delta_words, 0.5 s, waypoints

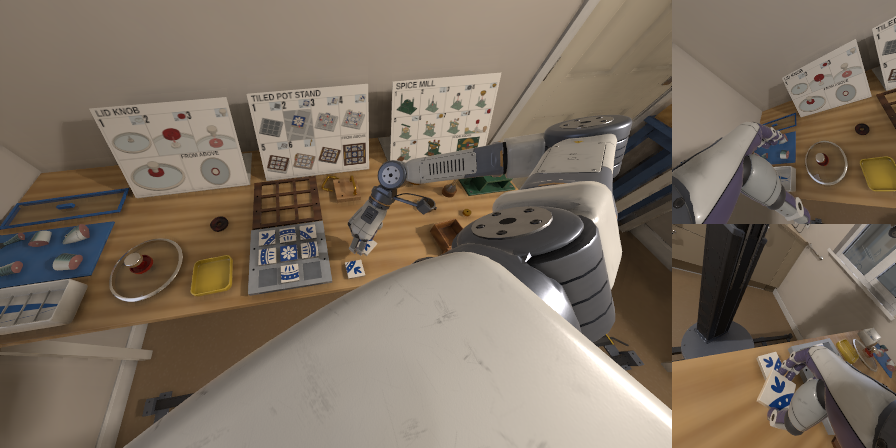R 88 596 316, 0 100 0, -66 0 -75, 47, tips 15 16 124, 24 78 125, 6 78 126, -10 42 56, -22 42 51. L -496 213 159, 0 100 0, 57 0 -82, 96, tips 15 12 123, 21 -106 124, 4 -106 125, -13 -107 122, -28 -104 102. Base. Head -35 57. Camera 661, 0 84 54, 100 0 0

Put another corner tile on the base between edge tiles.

R left 120 near 50 ccw 36 close 14t500513498i500494499m499493498r499502499l500500500 L left 1 down 1 away 1 tipaway 0 B500500500
